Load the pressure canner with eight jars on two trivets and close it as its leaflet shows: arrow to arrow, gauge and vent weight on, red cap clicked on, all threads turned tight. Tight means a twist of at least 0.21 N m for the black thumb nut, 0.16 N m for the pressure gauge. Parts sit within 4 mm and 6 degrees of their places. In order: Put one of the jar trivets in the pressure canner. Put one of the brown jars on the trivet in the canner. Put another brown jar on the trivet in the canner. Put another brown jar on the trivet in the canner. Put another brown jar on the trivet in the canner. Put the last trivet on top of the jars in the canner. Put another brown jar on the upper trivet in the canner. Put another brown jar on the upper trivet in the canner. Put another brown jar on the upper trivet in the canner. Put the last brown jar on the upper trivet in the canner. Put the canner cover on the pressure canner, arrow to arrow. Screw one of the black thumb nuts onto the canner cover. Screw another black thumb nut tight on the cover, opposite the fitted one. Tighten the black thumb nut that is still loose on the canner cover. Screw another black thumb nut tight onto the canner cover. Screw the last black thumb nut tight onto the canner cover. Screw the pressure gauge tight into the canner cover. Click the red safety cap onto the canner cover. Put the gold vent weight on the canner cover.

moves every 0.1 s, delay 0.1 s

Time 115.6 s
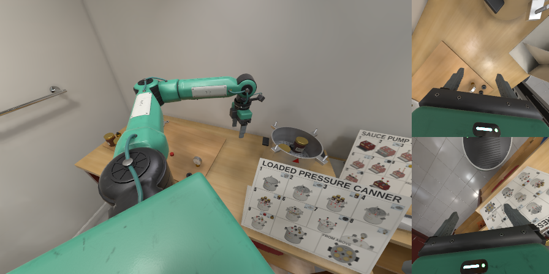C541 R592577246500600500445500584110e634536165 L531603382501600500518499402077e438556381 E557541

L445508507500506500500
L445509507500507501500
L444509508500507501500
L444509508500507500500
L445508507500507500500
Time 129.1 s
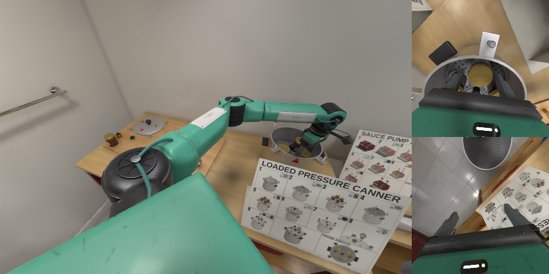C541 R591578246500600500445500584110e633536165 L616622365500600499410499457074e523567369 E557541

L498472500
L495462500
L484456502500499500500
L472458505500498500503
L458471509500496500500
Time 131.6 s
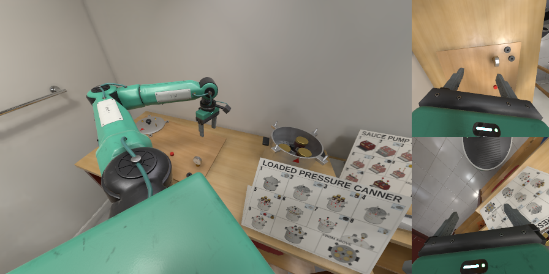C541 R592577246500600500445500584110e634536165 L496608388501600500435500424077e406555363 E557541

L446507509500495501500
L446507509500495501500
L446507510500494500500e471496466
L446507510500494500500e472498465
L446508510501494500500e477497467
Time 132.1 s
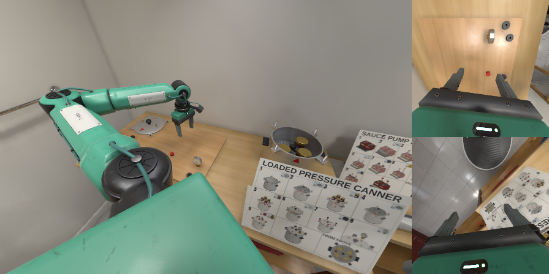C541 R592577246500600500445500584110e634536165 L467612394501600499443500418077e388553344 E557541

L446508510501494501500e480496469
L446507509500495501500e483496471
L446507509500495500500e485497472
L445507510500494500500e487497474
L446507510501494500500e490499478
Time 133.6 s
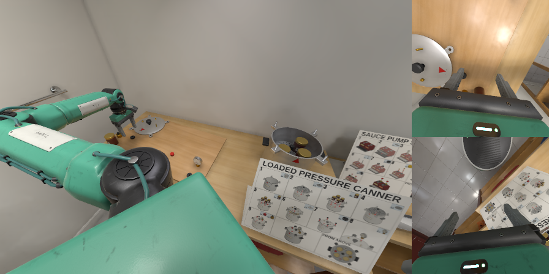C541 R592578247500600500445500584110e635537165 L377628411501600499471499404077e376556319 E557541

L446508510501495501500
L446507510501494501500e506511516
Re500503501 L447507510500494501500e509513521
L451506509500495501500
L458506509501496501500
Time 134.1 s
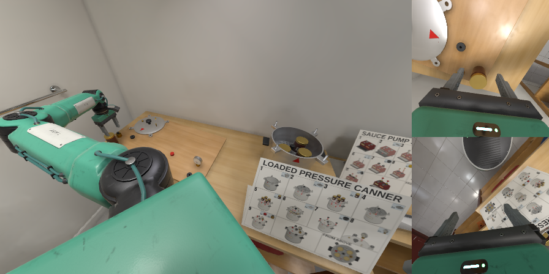C541 R592577247500600500445500584110e635536165 L352631415501600499480499402077e379560328 E557541

L472508505501497501500
L488508502
L497505500
L499501500
hold
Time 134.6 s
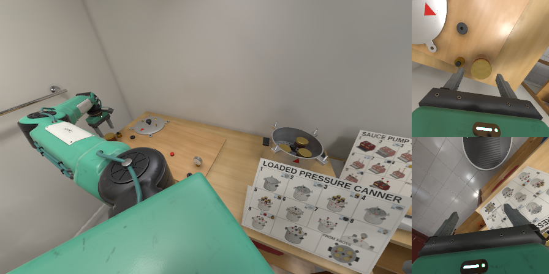C541 R592577246500600500445500584110e635536165 L345634417500600500482500402077e382562333 E557541

L500499499500499500500
hold
hold
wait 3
L501499498
hold
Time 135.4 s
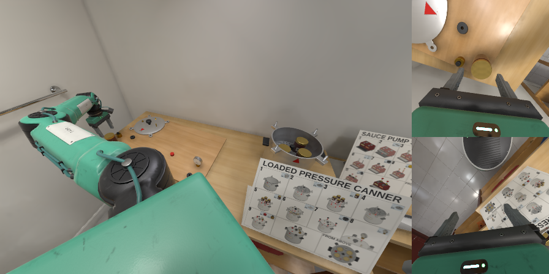C541 R592577246500600500445500584110e635536165 L345635417500600500483500401077e382562333 E557541

hold
hold
L499503499
L499507498
L500513498
L500516498
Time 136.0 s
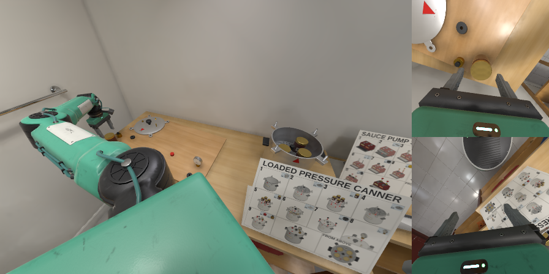C541 R592577246500600500445500584110e635536165 L345638416500600500483500401077e382564333 E557541

L499514498
L499510498
L500504498
hold
hold
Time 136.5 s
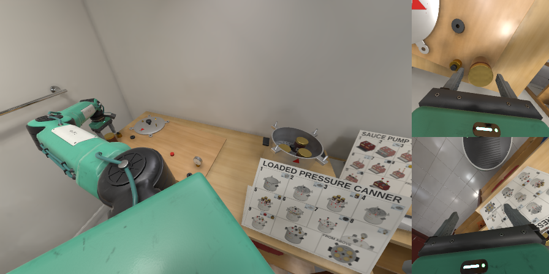C541 R592577246500600500445500584110e635536165 L345643416500600500483500401077e383566334 E557541

L500499499500500500460
L500499499500500500460
L500499499500500500460
L500499499501500500490
L500499499500500500490
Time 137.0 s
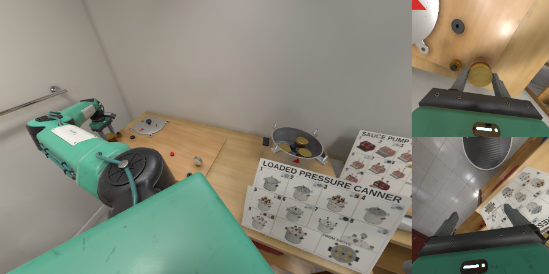C541 R592577246500600500445500584110e635536165 L345643416500600500483500401056e383566334 E557541

L500499499500500500490
hold
hold
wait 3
L500493499
L503486498
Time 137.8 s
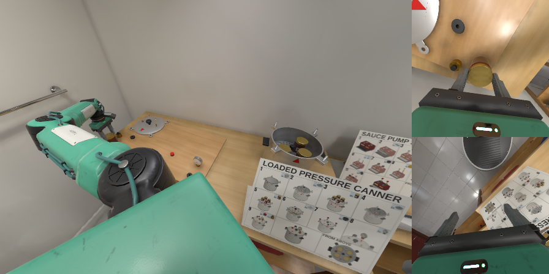C541 R592577246500600500445500584110e635536165 L345643416500600500483500401056e383566334 E557541

L514480496500502500500e493490487
L528476495500503500500e490489483
L541478494500504500500e490487482
L550482493500505499500
L555485493500506499500
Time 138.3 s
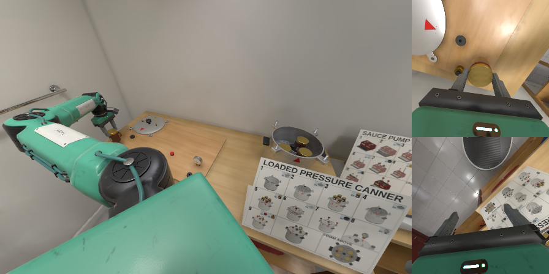C541 R593576246500600500445500584110e635536165 L358632415499600500478500402056e378558325 E557541

L555486494500506499500
L555486494500506499500e498491495
L555486493500506499500e499495498
L554486493500506499500e500494499
L555485493500506500500e502495505
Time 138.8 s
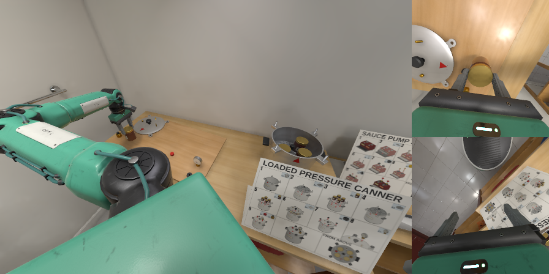C541 R592577246500600500445500584110e635536165 L387626412500600500468500405056e377554322 E557541

L555485493500506500500
L555485493500506499500
L553486493499506499500e506499514
L554486494499506500500
L554486494500506500500
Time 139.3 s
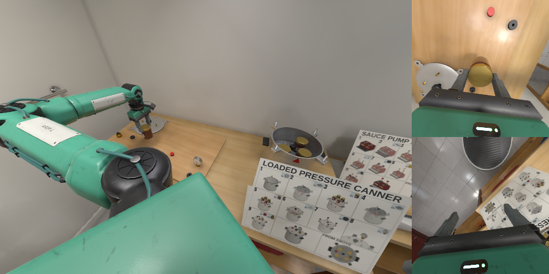C541 R592577246500600500445500584110e635536165 L416619410500600500458500409056e379552327 E557541

L554486493500506499500
L553485493500506499500e510502520
L553485493500506500500e513503524
L554485493500506500500e515504526
L554485494500505500500e518504529
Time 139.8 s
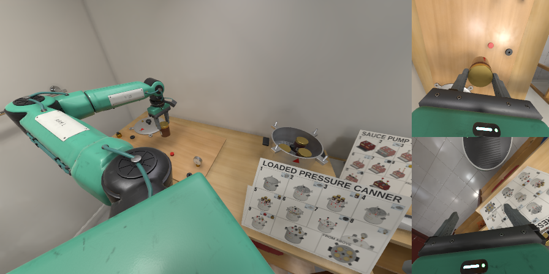C541 R592577246500600500445500584110e635536165 L445612407499600500448500415056e385551339 E557541

L554485494500505499500e521505531
L553485493500506499500e525502532
L553486493500506500500e526504532
L553486493500506500500e531506534
L554484494500506499500e534506534
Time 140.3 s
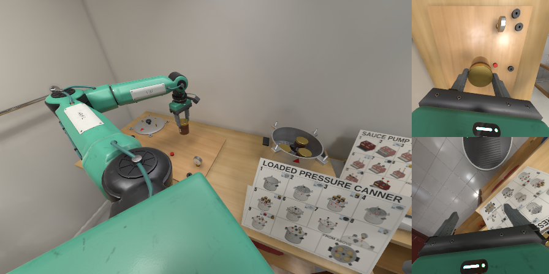C541 R592577246500600500445500584110e634536165 L474605405500600500439499420056e398554356 E557541

L553486493500506500500
L554485493501506500500
L554485493501506500500
L554485493500506499500
L553486493500506499500
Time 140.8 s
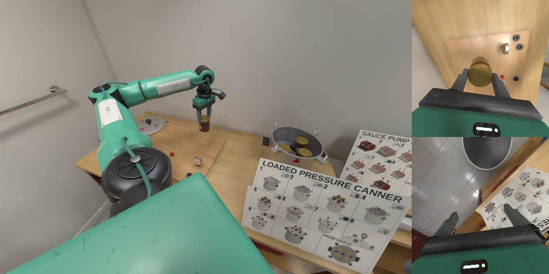C541 R592577246500600500445500584110e634536165 L505598402500600500430500428056e419557372 E557541

L553485493500506500500
L554485494500506500500
L554485494500506500500e553500520
L554485493501506500500e554498517
L553485493501505499500e554498513
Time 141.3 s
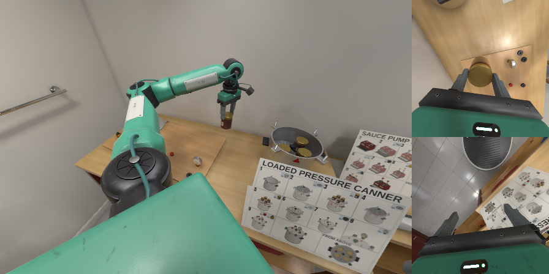C541 R592577246500600500445500584110e634536165 L531592400499600499423499436056e445558383 E557541

L553485493500505499500e555498508
L553486493500506499500e557496506
L554488493501506500500e558495503
Re500501500 L555491493501506500500e557494500
L555492493500506499500
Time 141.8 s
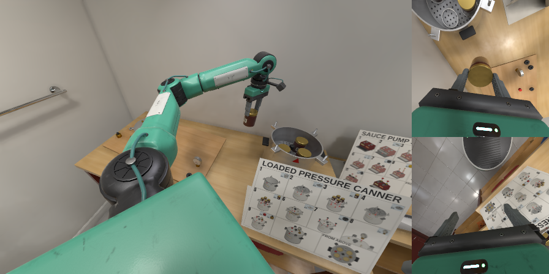C541 R592577246500600500445500584110e634536165 L560586397499600500417499444056e474556386 E557541

L554495493500506499500
L554497493501506500500
L555499493501506500500
L554503494501506499500
L548516495501505499500
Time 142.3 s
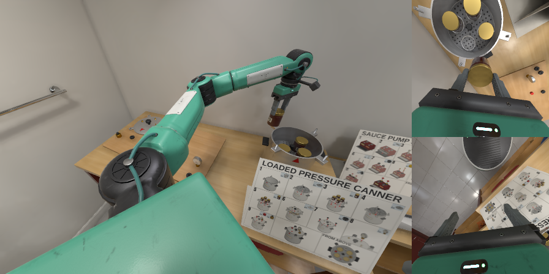C541 R591577246500600500445500584110e634536165 L589584395499600499412499453056e503553380 E557541

L538529495500503499500
L521543497
L507550499
L498551501
L497543501
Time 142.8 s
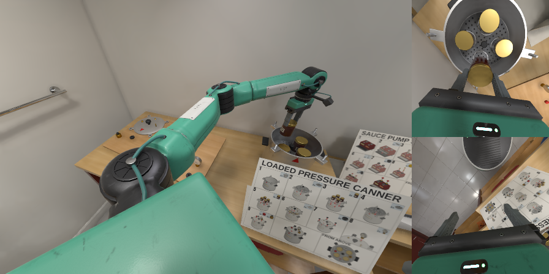C541 R591577246500600500445500584110e633536165 L603604393500600500410500457056e512562376 E557541

L498530499
L499517498
L499507499
L498501499
hold
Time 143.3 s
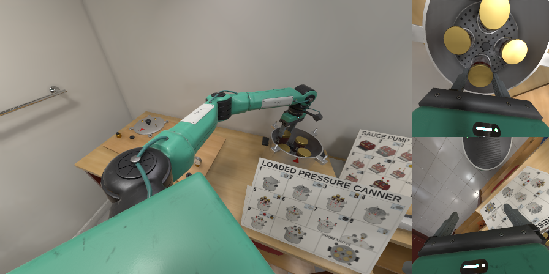C541 R591577246500600500445500584110e633536165 L603617394500600500410500457056e511566376 E557541

hold
hold
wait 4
L498501499
L497505499
L497508499
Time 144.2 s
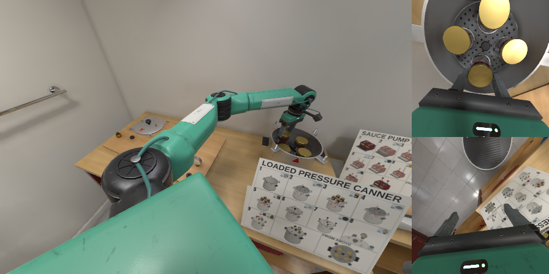C541 R591577246500600500445500584110e633536165 L603618394500600500410500457056e511567376 E557541

L498508499
L499507499
L499506499500500500518
L499503499
L499501499
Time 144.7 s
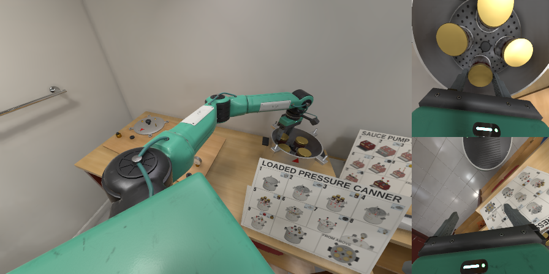C541 R591577246500600500445500584110e633536165 L602622394500600500410500457074e510569376 E557541

hold
hold
hold
L499493499
L499485499
L499473500
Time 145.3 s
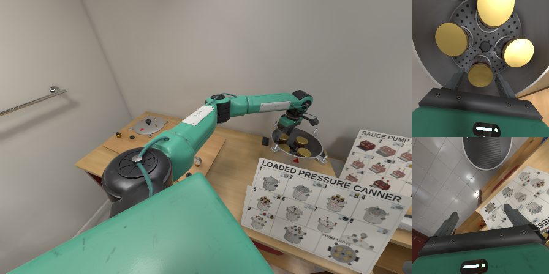C541 R591577246500600500445500584110e633536165 L602620394500600500410500457074e511568376 E557541

L499463500
L499457499
L499459499
L499469499
L499480499
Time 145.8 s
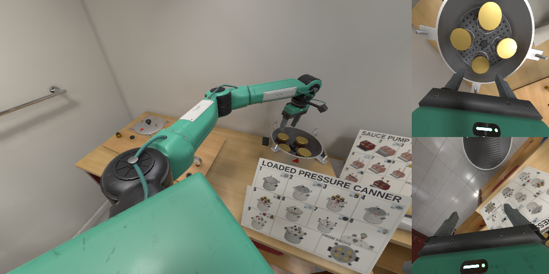C541 R591577246500600500445500584110e633536165 L602601394500600500410500457074e511559377 E557541

L500490499
hold
hold
hold
B498503496
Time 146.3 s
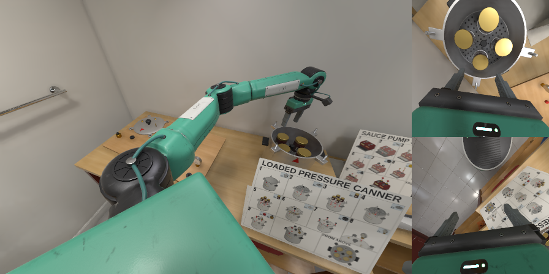C541 R591577246500600500445500584110e633536165 L602599394500600500410500457074e512558376 E557541

B490512485
L498499499 B480525470
B472536458
B468542452
B468542452
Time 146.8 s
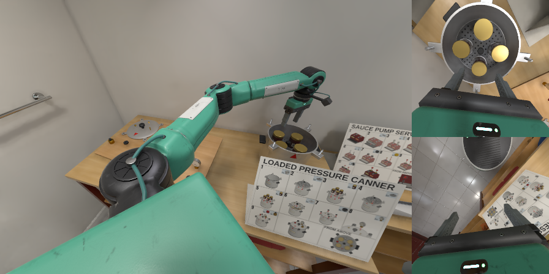C541 R591577246500600500445500584110e633535165 L602598394500600500410500457074e511558377 E557541

B472536459
B479526469
B490512484
hold
hold
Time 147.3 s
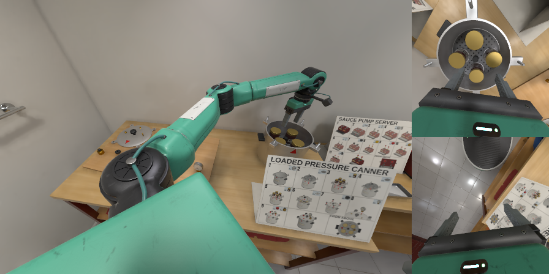C541 R592577246500600500445500584110e635536164 L603599394500600499410500457074e514558376 E557541

hold
hold
hold
hold
hold
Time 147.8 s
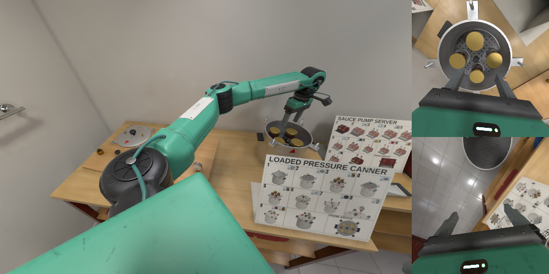C541 R591577246500600500445500584110e634536165 L602599394500600500410500457074e512558376 E557541

hold
hold
hold
L498492499
L495486500500499500500
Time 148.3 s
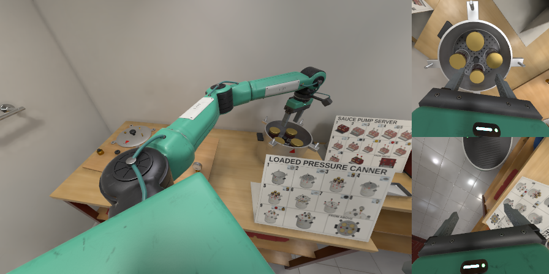C541 R591577246500600500445500584110e633536165 L602598394500600500410500457074e512558376 E557541

L483484502500495500500
L468486505500490500490
L454493509500484500500
L446501510500479500500
L443507510500478500500
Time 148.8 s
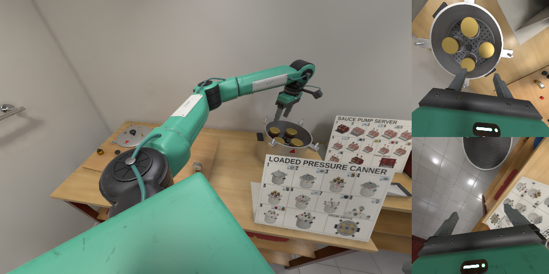C541 R591577246500600500445500584110e634536165 L585594397500600500421500438064e495558383 E557541

L443508510499478500500
L444508510499477500500
L443508510500477501500
L443508510500478501500
L443508510499478500500
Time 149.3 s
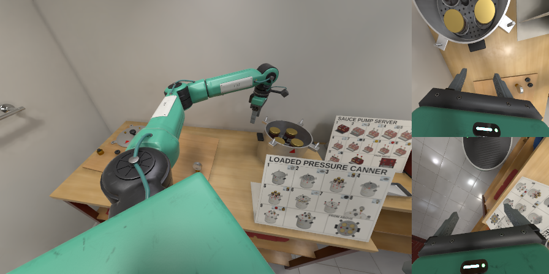C541 R592577246500600500445500584110e634536165 L552599403501600500457501410064e465561386 E557541

L444510509499478500500
L444510509500477501500
L445510509500477501500
L445510510500478500500
L444511510500478500500
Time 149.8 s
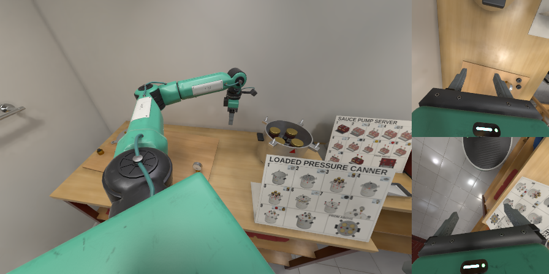C541 R592577246500600500445500584110e634536165 L526605408501600500493500400064e437561380 E557541

L444511509500478500500
L445510509500478500500
L445510509499478500500
L445511509499478501500
L445511510500477501500
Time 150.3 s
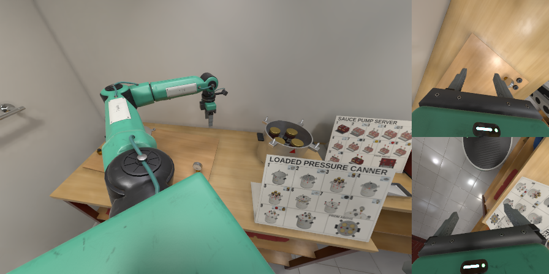C541 R592577246500600500445500584110e634536165 L497611413501600500533500406064e414556369 E557541

L445511510500477500500e469493478
L445511509500478500500
L445511509500478500500
L444511510500478501500
L444510510500478501500
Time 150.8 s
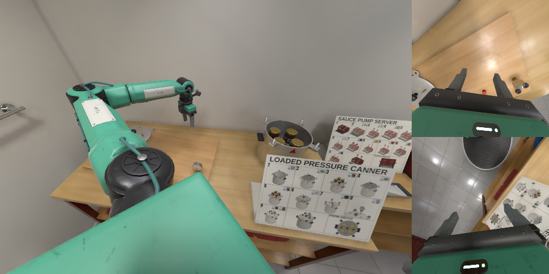C541 R592577246500600500445500584110e634536165 L464618420500600500571500430064e399551356 E557541

L445511509500478500500
L445511510501478500500e484497482
L445510510501478500500
L446510510500478500500
L445511509500478501500
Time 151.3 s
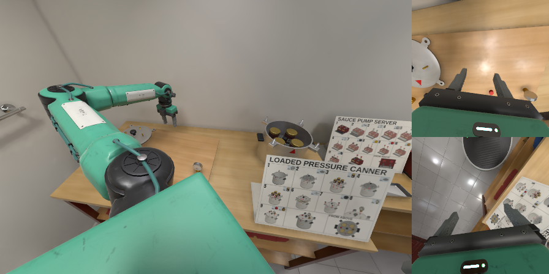C541 R592577246500600500445500584110e635536165 L438624425501600500592499461064e391549347 E557541

L445511510500478501500
L444511510500477500500e495501493
L445510510501477500500e496503495
L445510509501478500500e497505497
L445511509500478501500e500505500
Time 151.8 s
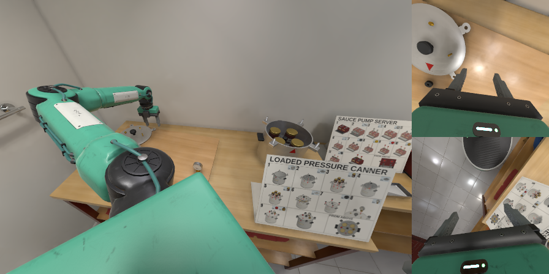C541 R592577246500600500445500584110e634536165 L408631430501600500600499501064e388548343 E557541

L445511510500478501500
L445511510500478501500
L445511510501478500500
L450510509501480500500
L457509508500482501500
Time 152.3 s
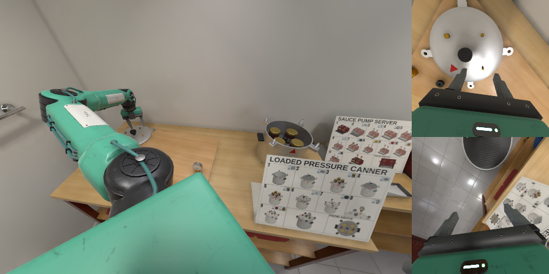C541 R592577246500600500445500584110e635536165 L380637435501600500592499540064e391553347 E557541

L472509504500487501500
Re500500502 L486510502501492501500e506511507
L496506500
L499501499500499500500
hold
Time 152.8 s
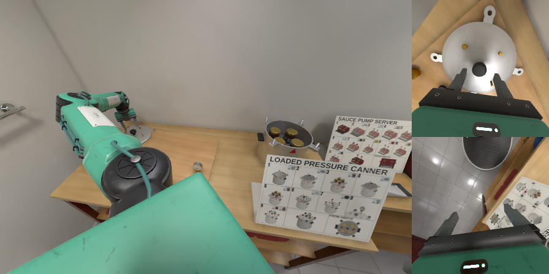C541 R592577246500600500445500584110e635536165 L372641437500600500585500552064e394556351 E557541

hold
L500503498
L499508498
L499515498
L499518498
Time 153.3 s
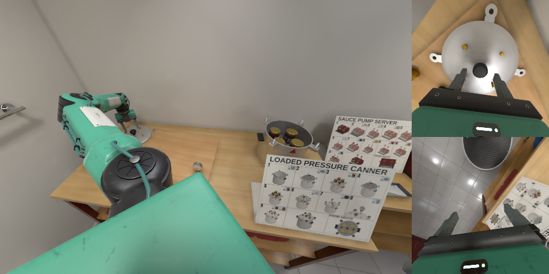C541 R592577246500600500445500584110e635536165 L372645436500600500585500552064e395558352 E557541

L499516498
L499511498
L499505498
hold
hold
